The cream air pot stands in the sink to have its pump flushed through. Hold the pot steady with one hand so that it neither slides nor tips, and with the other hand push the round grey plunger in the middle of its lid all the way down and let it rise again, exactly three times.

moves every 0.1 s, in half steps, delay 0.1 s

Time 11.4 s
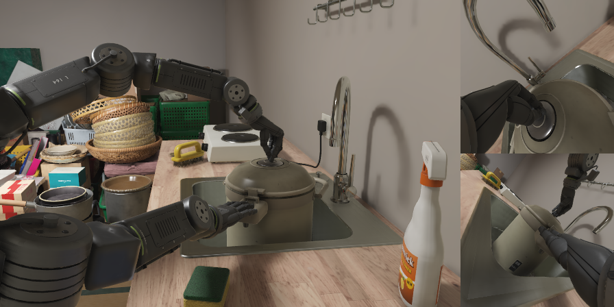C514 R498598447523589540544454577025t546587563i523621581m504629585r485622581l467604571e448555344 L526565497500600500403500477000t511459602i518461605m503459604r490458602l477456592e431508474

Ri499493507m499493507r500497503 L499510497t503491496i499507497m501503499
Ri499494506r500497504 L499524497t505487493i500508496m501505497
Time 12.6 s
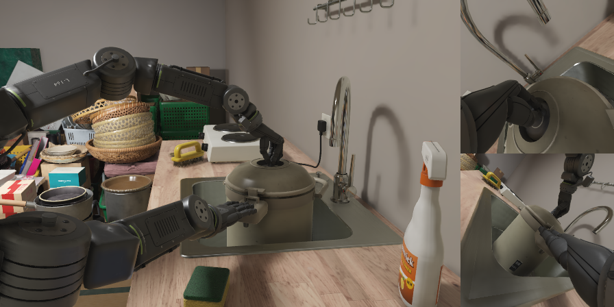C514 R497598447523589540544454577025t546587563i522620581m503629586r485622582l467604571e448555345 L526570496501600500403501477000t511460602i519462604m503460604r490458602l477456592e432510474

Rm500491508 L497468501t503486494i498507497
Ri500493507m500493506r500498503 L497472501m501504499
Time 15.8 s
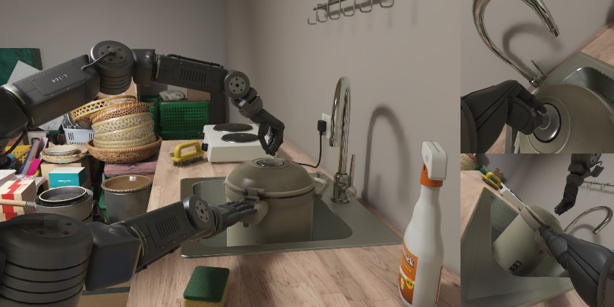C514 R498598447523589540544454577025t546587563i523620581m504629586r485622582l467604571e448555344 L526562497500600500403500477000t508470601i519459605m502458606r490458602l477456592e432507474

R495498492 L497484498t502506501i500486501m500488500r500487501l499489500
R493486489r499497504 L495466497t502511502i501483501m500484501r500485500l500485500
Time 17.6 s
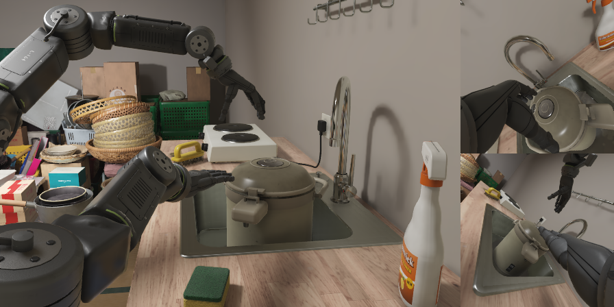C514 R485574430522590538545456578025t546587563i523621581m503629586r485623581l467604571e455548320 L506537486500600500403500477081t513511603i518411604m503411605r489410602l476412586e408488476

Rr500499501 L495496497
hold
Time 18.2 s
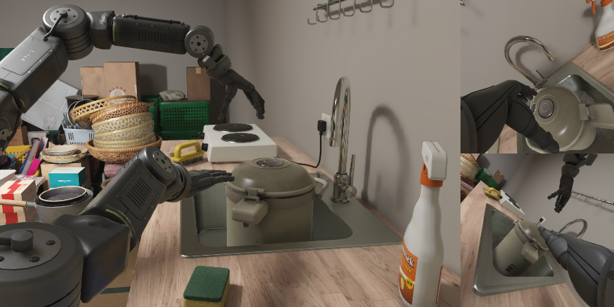C514 R485574430522590538545456578025t546587563i523621581m503629586r485622582l467604571e455548320 L506537486500600500403500477081t513511603i518411604m503411605r489410602l476412586e408488476

hold
hold
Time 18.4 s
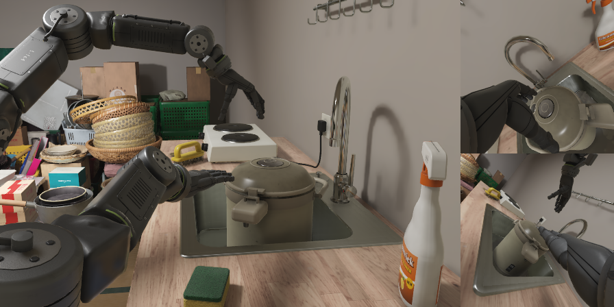C514 R485574430522590538545456578025t546587563i523621581m503629586r485622582l467604571e455548320 L506537486500600500403500477081t513511603i518411604m503411605r489410602l476412586e408488476

hold
hold
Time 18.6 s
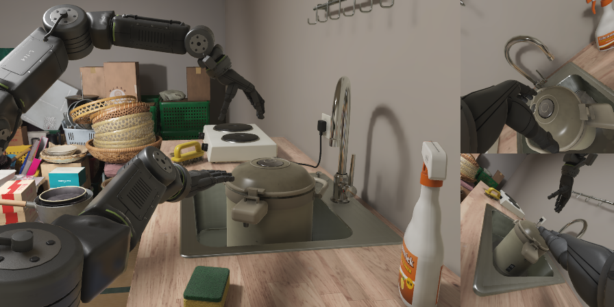C514 R485574430522590538545456578025t546587563i523621581m503629586r485622582l467604571e455548320 L506537486500600500403500477081t513511603i518411604m503411605r489410602l476412586e408488476

hold
hold
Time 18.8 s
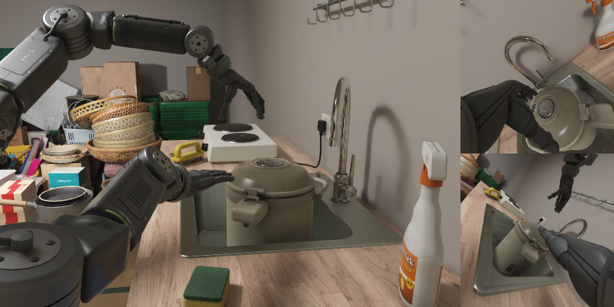C514 R485574430522590538545456578025t546587563i523621581m503629586r485622582l467604571e455548320 L506537486500600500403500477081t513511603i518411604m503411605r489410602l476412586e408488476

hold
hold
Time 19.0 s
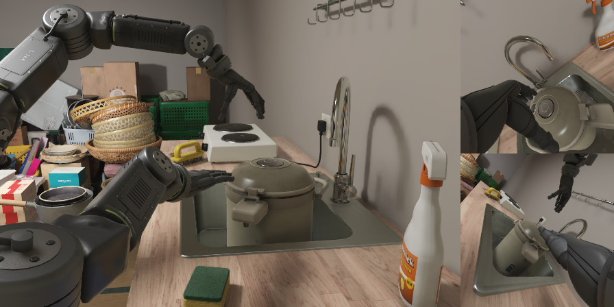C514 R485574430522590538545456578025t546587563i523621581m503629586r485622582l467604571e455548320 L506537486500600500403500477081t513511603i518411604m503411605r489410602l476412586e408488476

hold
hold
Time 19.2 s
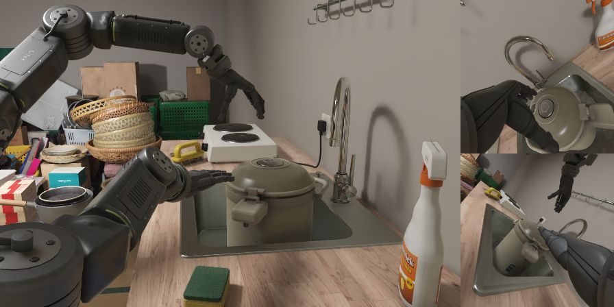C514 R485574430522590538545456578025t546587563i523621581m503629586r485622582l467604571e455548320 L506537486500600500403500477081t513511603i518411604m503411605r489410602l476412586e408488476

hold
hold
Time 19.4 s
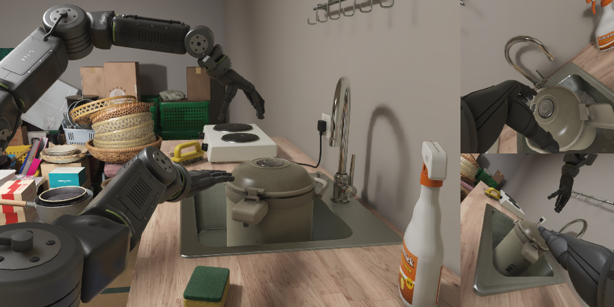C514 R485574430522590538545456578025t546587563i523621581m503629586r485622582l467604571e455548320 L506537486500600500403500477081t513511603i518411604m503411605r489410602l476412586e408488476

done
